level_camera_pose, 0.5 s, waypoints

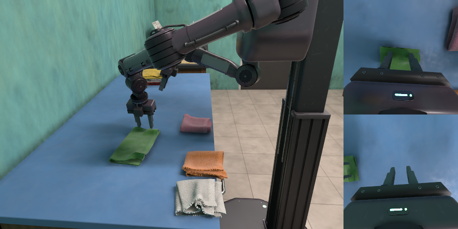R -63 390 1223, -36 93 9, 24 0 97, 32. L -135 482 987, 6 97 23, 97 0 -25, 46. Base. Camera 1285, -2 41 91, 100 4 0
R484598556464593509524500597032 L466621497506597523597500475046 B500500500

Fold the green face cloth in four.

L467625497506597524597500474046
